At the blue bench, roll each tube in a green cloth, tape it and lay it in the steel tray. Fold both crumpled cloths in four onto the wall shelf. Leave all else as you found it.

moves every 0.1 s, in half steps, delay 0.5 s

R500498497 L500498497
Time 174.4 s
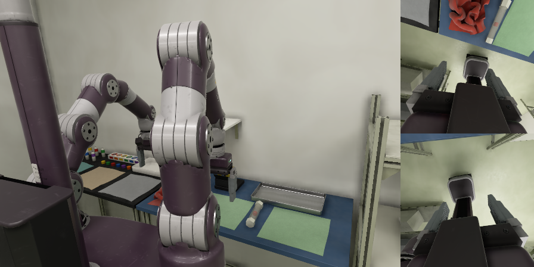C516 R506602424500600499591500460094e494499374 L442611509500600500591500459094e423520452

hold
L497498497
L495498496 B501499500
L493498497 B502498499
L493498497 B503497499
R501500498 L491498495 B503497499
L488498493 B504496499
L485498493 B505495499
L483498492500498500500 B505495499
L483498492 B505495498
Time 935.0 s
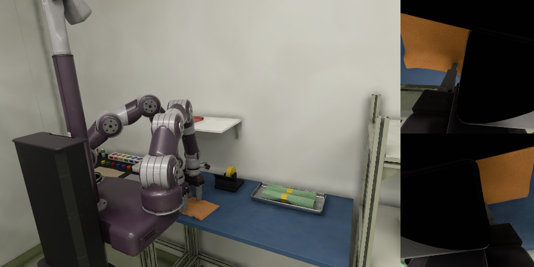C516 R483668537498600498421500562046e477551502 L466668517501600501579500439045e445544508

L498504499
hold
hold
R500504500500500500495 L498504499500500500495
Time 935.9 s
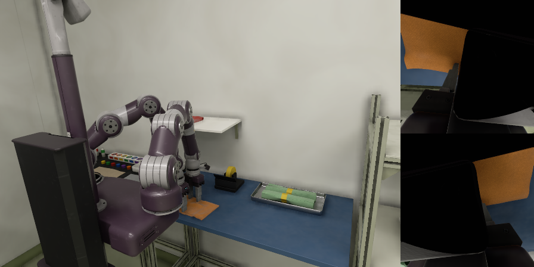C516 R483668537498600498421500562035e477552503 L466668517501600501579500439036e445544508

R498504499500500500500
hold
hold
R498504499500500500494 L496504499500500500493
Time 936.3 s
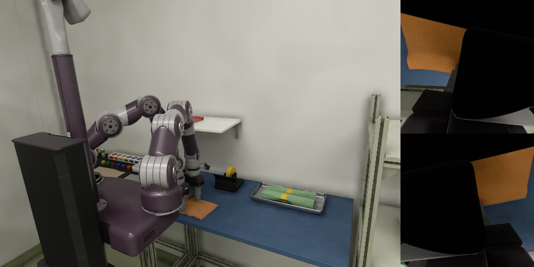C516 R483668537498600497421500562026e477552503 L467668517501600501579500439026e445544508

hold
R498502499500500500493 L497504497500500500494
hold
R498504499502500501493 L496504499500500500493
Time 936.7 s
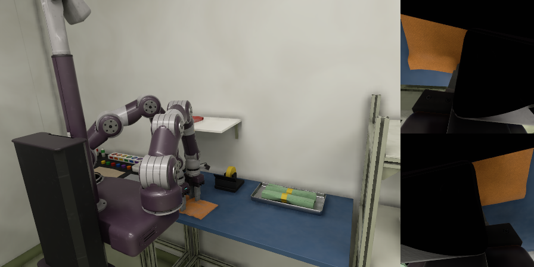C516 R483668537498600498421500562025e477552503 L467668517501600501579500439026e445544508

R498504499502500501493 L497504497500500500493
hold
hold
hold
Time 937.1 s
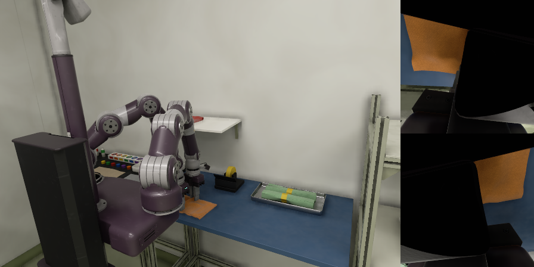C516 R483668537498600497421500561013e477552503 L467668517501600501579500439014e445544508

R498502499
hold
R498504499
hold
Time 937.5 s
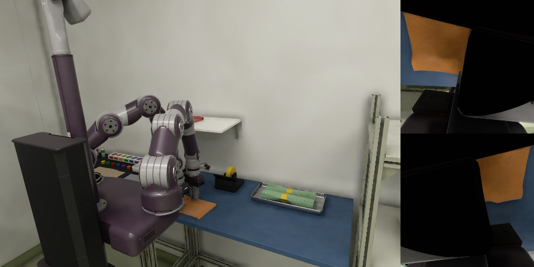C516 R483668537498600498421500561008e477551503 L467668517502600502579500439005e445544508

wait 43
R498504499500502500500 L496504499500502500500
R498502499500504500500 L496504499500504500500
R498498499500504500500 L497502497500506500500
R497494500500506500500 L497498497
R497486500 L497492497502504501500
R498480499 L497484497
R498472496 L497472497
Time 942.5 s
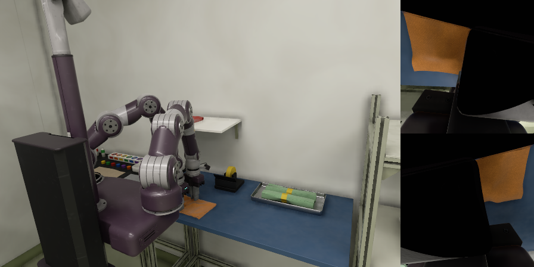C516 R483668537498600498422500562008e477551503 L466668518502600502578500438005e445544508

R500466497500502500495 L497468497
R500468497 L497468497
R500474497 L497474497
R498486499 L498486499499502502500
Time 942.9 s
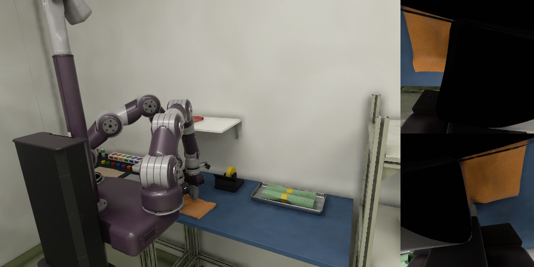C516 R483667538498600498423500564003e477550502 L466667517502600502576500435005e445543508

hold
hold
L500498497
hold
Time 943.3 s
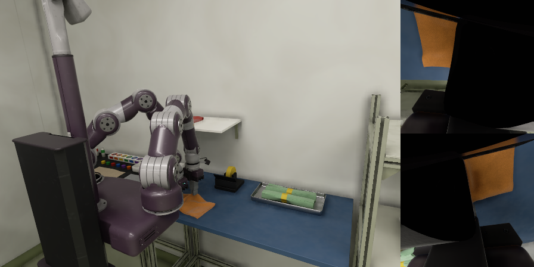C516 R483661537498600498424500565002e476546500 L466661517502600502576500435005e442538506

hold
hold
hold
hold
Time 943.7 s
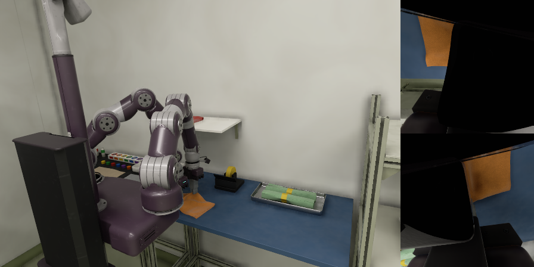C516 R483660537498600498424500565002e476545499 L466660517501600502576500435005e441537506

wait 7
R498490499 L498492499
R500480497 L498482499
R499472494500504500500 L497472497500502500500
R499466492500506500500 L495466496500506500500
R499462492500506500500 L495462496500508500500
R500460490500508500500 L494462495500508500500
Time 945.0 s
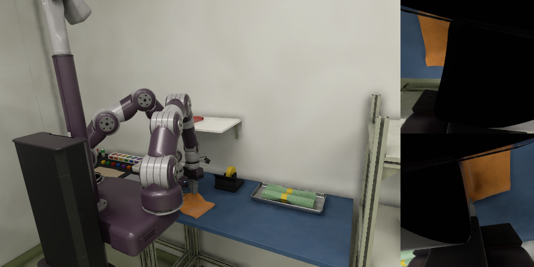C516 R483660537498600498424500565002e476545499 L466660517501600502576500435005e441537506

R503462487500512500500 L494460495500512500500
R504460485498516499500 L494460495500516500500
R504460483498520499500 L493462497500520500500
R504462483500522500500 L491464498500522500500
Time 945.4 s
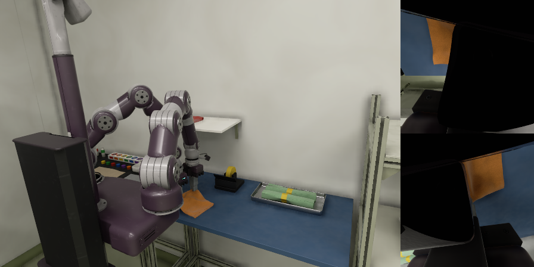C516 R483654536498600498426500567002e476540497 L466654517501600502575500433005e438533505

R507468482499524502500 L493468499500522500500
R508472483499524502500 L494472501499524502500
R508476483500526500500 L495476503499526502500
R508478483500526500500 L496478505500526500500
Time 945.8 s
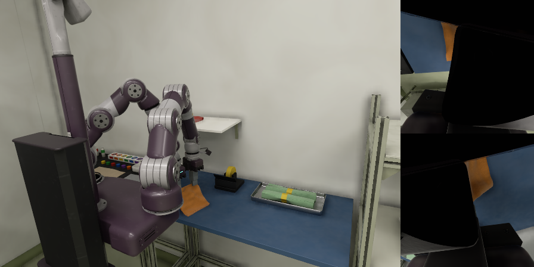C516 R484646534498600498432500573002e476534492 L465646516502600502568500427005e433527503

R507480482498528499500 L496480505500528500500
R507480482498528499500 L496480505502528501500
R507482482500528500500 L497482507502528501500
R505484484500530500500 L497484507500530500500
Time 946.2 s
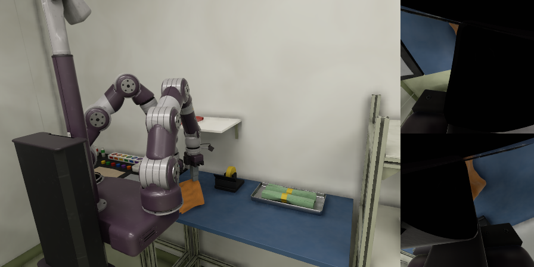C516 R486638530497600499447500585002e476528486 L463639516502600501553500415005e428522501

R505486484500530500500 L498486509500530500500
R505486484500528500500 L501488508500528500500
R505488484500528500500 L502488510500526500500
R504488485500528500500 L504488511503528500500
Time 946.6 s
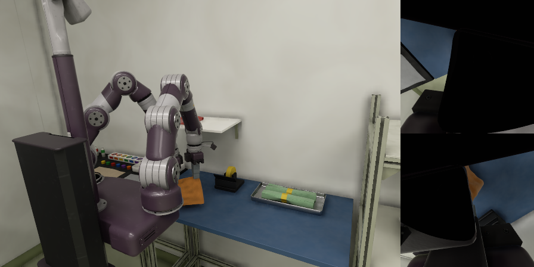C516 R487635527498600499463500593002e476525483 L463635518502600501536500407005e425520501

R506490487500528500500 L506488512503528500500
R506490487502528501500 L506490512503528500500
R504490488503528500500 L504492514503528500500
R505492491501528498500 L507492513503528500500
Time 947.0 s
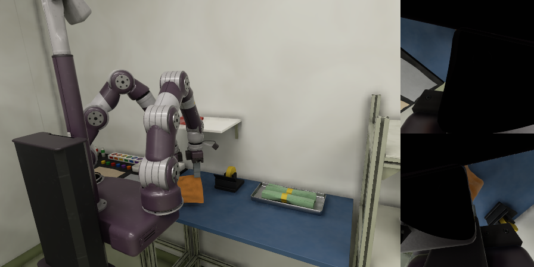C516 R489632524497600500487499599002e477522478 L463632520502600500513500401005e423519502

R505492491501526498500 L509492515503526500500
R505494491503526500500 L509494515503526500500
R503494493503528500500 L510494516504528498500
R504494495504528498500 L513494518507528498500
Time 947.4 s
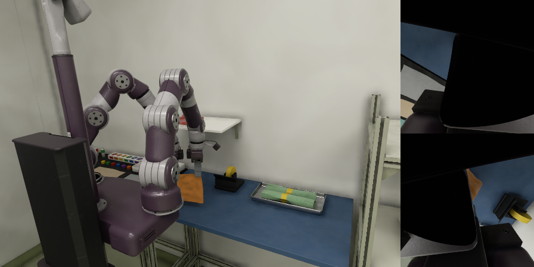C516 R490630521497600501506499600002e477521476 L464630522502600501495501400005e423518502

R507496498507528498500 L514494521508526496500
R507496501508526496500 L515496523508526496500
R506496502507520495500 L513496518507522498500
R502496501505514497500 L510498513505514497500
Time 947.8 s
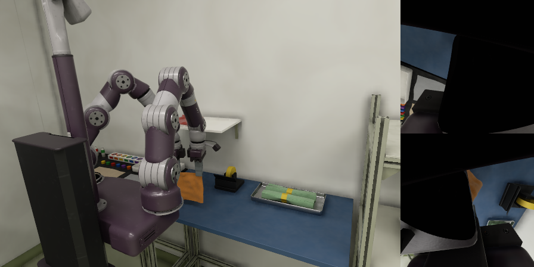C516 R491629519498600504525497597002e477519473 L466629526503600502474503403005e423519503

R500498500503508500500 L505498507503506497500
L502498501501502498500
hold
L498498499
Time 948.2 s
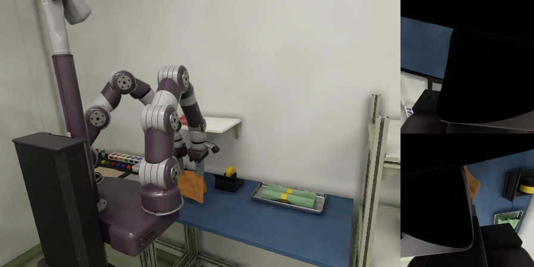C516 R493628519501600509546492588002e477518471 L470628531506600507454509412005e424520505

hold
hold
hold
hold
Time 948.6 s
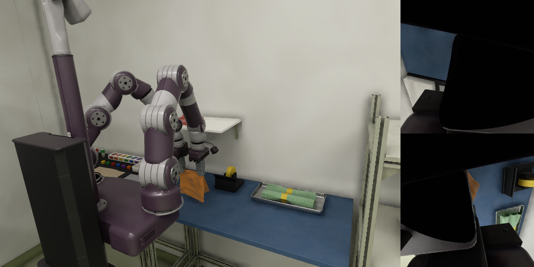C516 R494628520502599510550490586002e477518471 L471628532507599508450511414005e425520505

hold
hold
hold
hold
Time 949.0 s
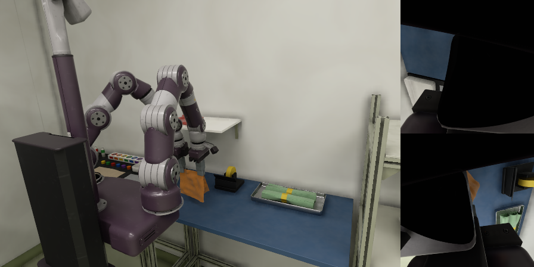C516 R494628520502599510550490586002e477518471 L471628532507599508450511414005e424520505

hold
hold
hold
hold
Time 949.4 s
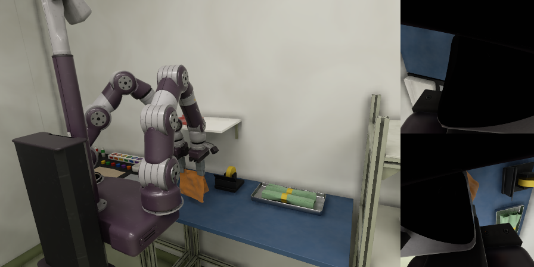C516 R494628520502599510550490586002e477518471 L471628532507599508450511414005e424520505

hold
hold
R498494499 L498496499
R498488499e498490499 L498488499e500492500
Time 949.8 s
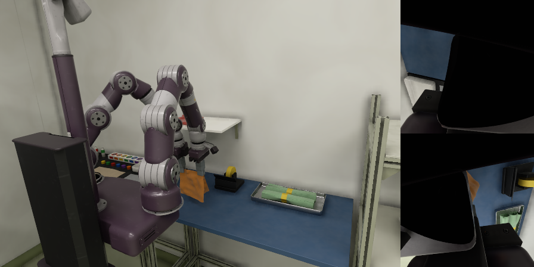C516 R494628520502599510550490586002e477518471 L471628532507599508450511414005e424520505

R498478499e500480500 L498478499e500480500
R498468499e502468501 L498468499e502468501
R498458499e502460501 L497458497e502460501
R498450499e500454500 L498450499e500454500
R498442499e498450496 L498444499e497450500
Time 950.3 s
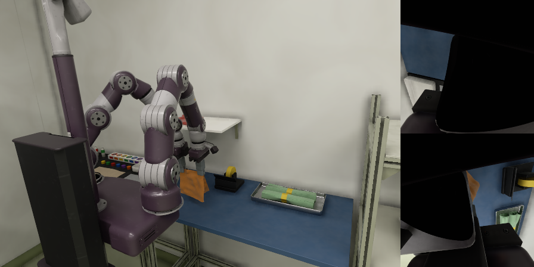C516 R494627520502599510550490586002e477517470 L471628532507599508450511414005e424520505

R498442499e498450496 L498442499e496450499
R498450499e498454499 L497450497e498454499
R498456499e500456500 L498456499e502458501
R498456499e500456500 L498456499e502458501
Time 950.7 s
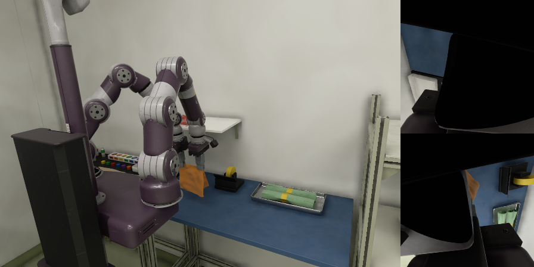C516 R494618520502599510550490586002e476509470 L471618532507599508450511414005e424511505

R498454499e500456500 L498454499e500456500
R498454499e500456500 L497454497e500456500
R497454497e500456500 L497454497e500456500
R497456497e500456503 L498456499e502458501
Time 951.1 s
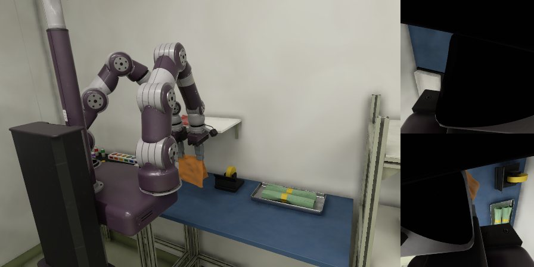C516 R494609520502599510550490586002e476501469 L471609532508599508450511414005e423503504

R498456499e500456503 L497458500e503458503
R498454499e500456500 L497454500e502456501
R498454499e500456500 L498452499e500456500
R498456499e500458503 L497456497e502458501
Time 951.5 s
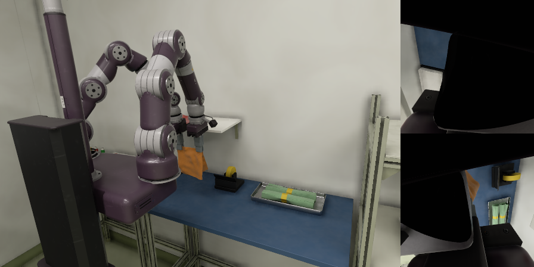C516 R494599520502599510550490586002e476491469 L471599532507599508450511414005e423494504

R498454499e500456500 L497454497e502458501
R498454499e500456500 L498454499e502458501
R498456499e500456500 L498456499e502458501
R498456499e500456500 L498456499e502458501
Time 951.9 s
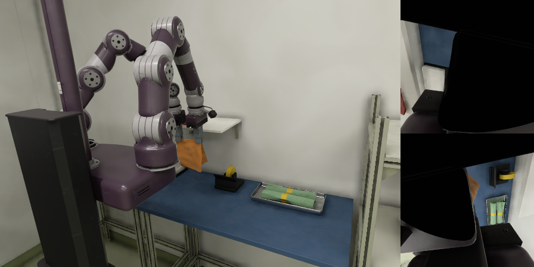C516 R494589520502599510550490586002e476482469 L471590533507599508450511414005e423484504

R498458499e500458503 L498458499e502458501
R497466497e502460507 L497466497e507462503
R497476497e502470507 L497476497e507472503
R498486499 L498486499
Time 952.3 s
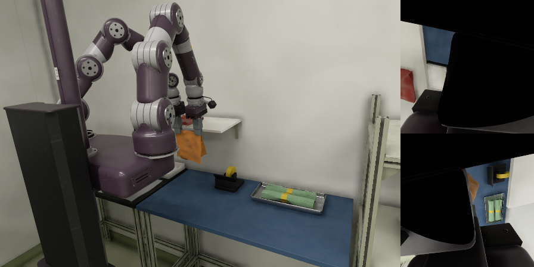C516 R494580520502599510550490586002e476472469 L471580532507599508450511414005e423475504

hold
hold
hold
hold
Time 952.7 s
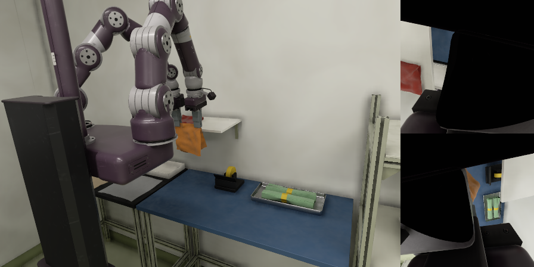C516 R494572520502599510550490586002e477462470 L471572532507599508450511414005e424464505

hold
hold
hold
hold
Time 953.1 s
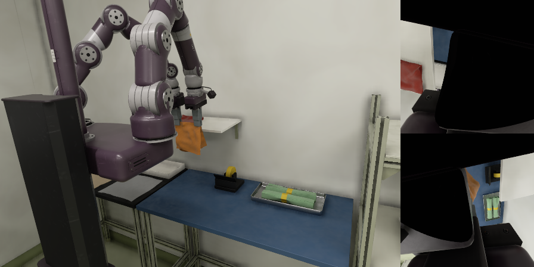C516 R494572520502599510550490586002e477462470 L471572532507599508450511414005e424464505

hold
hold
hold
hold
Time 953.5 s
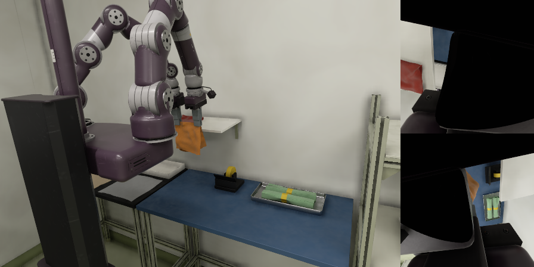C516 R494571520502599510550490586002e477462470 L471572532507599508450511414005e424464505

hold
hold
hold
hold
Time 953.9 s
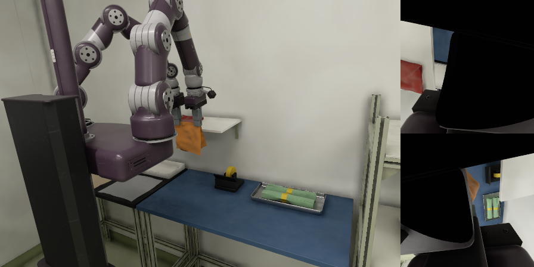C516 R494571520502599510550490586002e477462470 L471572532507599508450511414005e424464505

hold
hold
hold
hold
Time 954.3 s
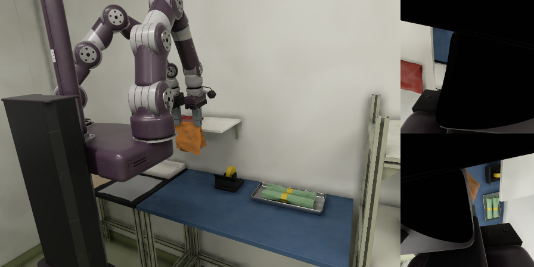C516 R494571520502599510550490586002e477462470 L471572532507599508450511414005e424464505

hold
R503498505504502498500 L503498505504500498500
R509496515507502495500 L510496516507500495500
R517496524512500492500 L518496525509502495500
R522496530513500490500 L523496532513502493500
R524498534515500491500 L524498534515500491500
R524498534515500491500 L522498533512498492500
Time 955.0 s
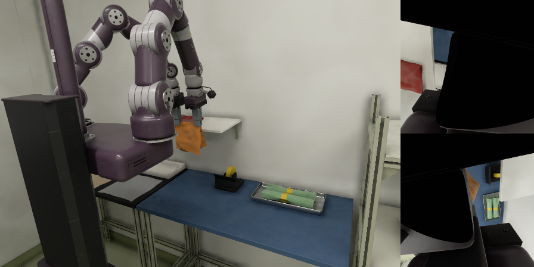C516 R494571520503599511550490586002e477462470 L471572533508599508450511414005e424464505

R521498532512500492500 L522498533512498492500
R519500531511500493500 L521500532512500492500
R519504531511500493500 L519504531511500493500
R519506531511500493500 L519506531509500495500
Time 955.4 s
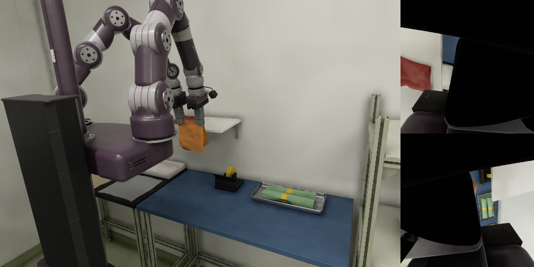C516 R498571525508598518550480584002e477463472 L476571539512598516450520416005e426465506

R519506531509500495500 L517506529509500495500
R517506529509500495500 L517506529509500495500
R517506529509500495500 L518506532508500496500
R517504529507502495500 L516504531508500496500
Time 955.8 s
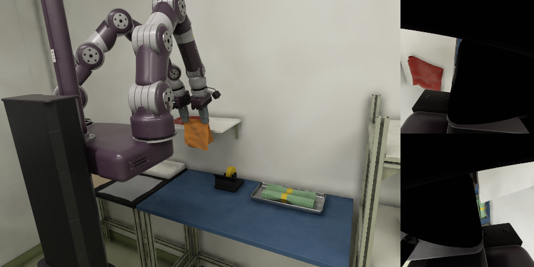C516 R502572532512596526549472583002e478464474 L480572545517596523451528417005e427467507

R519502531507500495500 L518502532507500495500
R519500531505500497500 L518502532505500497500
R519500531505500497500 L519500531505500497500
R518500532505500497500 L517500529505500497500
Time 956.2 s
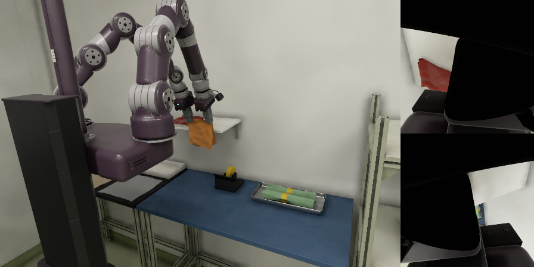C516 R507573539516593532547465581002e480467477 L485573552520594529453535419005e430470510

R518500532505500497500 L518500532505500497500
R518500532505500497500 L518500532505500497500
R518500532505500497500 L518502532505500497500
R519500531505500497500 L518500532505500497500
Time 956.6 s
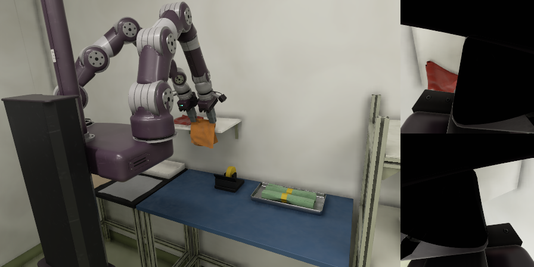C516 R512575547518591536547460579002e483471482 L489575560522592533453540421005e433475514

R519502531505500497500 L518502532505500497500
R519502533505500497500 L518502532505500497500
R519500533505500497500 L519502533505500497500
R519502533505500497500 L519502533505500497500
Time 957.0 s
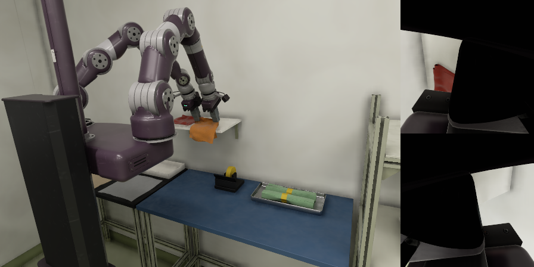C516 R516575554520590539546456578002e485475486 L494575567524590536454543422005e435479517

R519502531505500497500 L519502531505500497500
R517502529 L517502529
R516504525504500498500 L514504527
R512506523 L512506523
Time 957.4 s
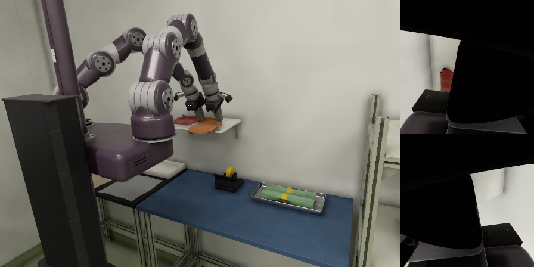C516 R520576560522589541545454576002e487478489 L498576573526589539455546424005e437483519

R509506520 L511508519
R507508516 L507508516
R506508512 L506506512
R504504508 L504504508
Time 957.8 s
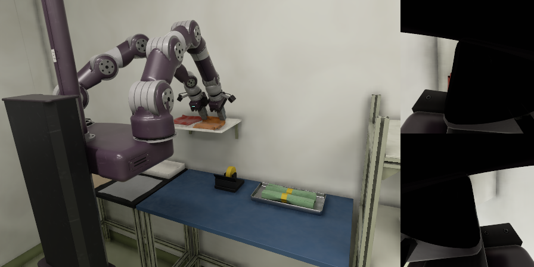C516 R524577568523587543544451575002e489483492 L502577581527587541456549425005e439488523

L500502503
L498500499501500498500
hold
L498500499
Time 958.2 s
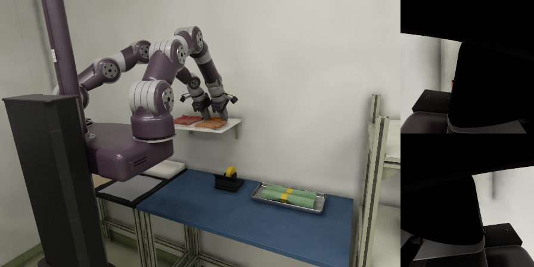C516 R527580573523587544544450575002e491488496 L505579586527587541456549425005e441494526

hold
hold
hold
R497498500500500500510 L498496499500500500503
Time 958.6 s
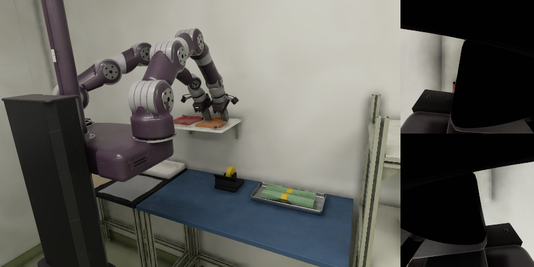C516 R528580573523586545544450575002e491488496 L506580587527587541456550425005e441495526

R499494502500500500517 L497494500500500500514
R500490503 L500492503
R502488504500500500511 L502490504500500500511
R503488505 L503488505
R504490508 L504490508
R506492512 L504490514
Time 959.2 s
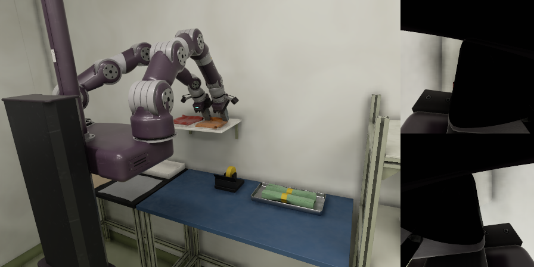C516 R528580574523586544544450575005e491489496 L506580587528587542456550425006e441495526

R509492518503500500500 L509492518501500498500
R511492522 L509494520
R509492518501500498500 L509492518504500498500
R505486509503500497500 L504486511
